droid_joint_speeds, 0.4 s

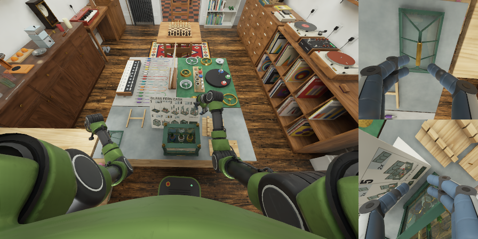R joints -6 17 92 25 -74 141, 625 -120 245, 5 1 -100, -71 -71 -4, 30, tips 0 -24 145, 12 23 147, -12 23 147. L joints 41 11 85 -32 -72 -126, 425 587 153, 0 -1 -100, -3 100 -1, 30, tips 0 25 145, 12 -23 147, -12 -23 147. Torso joints 816. Base. Camera 102 6 986, 51 2 -86, 5 -100 0

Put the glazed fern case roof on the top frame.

[0.00, 0.00, -0.01, 0.00, 0.00, 0.00, 0.76, 0.000, 0.000, 0.000, 0.000, 0.000, 0.000, 0.000, 0.000, 0.000, 0.00, 0.01, -0.03, -0.01, 0.01, 0.00, 0.76, 0.000, 0.000, 0.000, 0.000, 0.000, 0.000, 0.000, 0.000, 0.000, 0.000, 0.000, 0.000, 0.000]
